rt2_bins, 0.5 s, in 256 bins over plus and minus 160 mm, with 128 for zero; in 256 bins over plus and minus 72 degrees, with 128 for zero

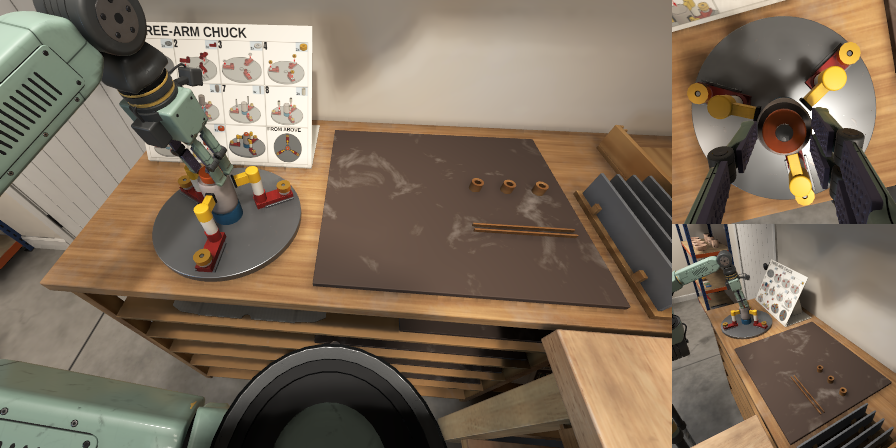R 645 200 1004, 20 -8 -98, -38 -92 0, 49. Camera 232 -4 1337, 63 -4 -78, -6 -100 0

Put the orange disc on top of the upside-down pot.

0 115 122 185 131 122 128 96
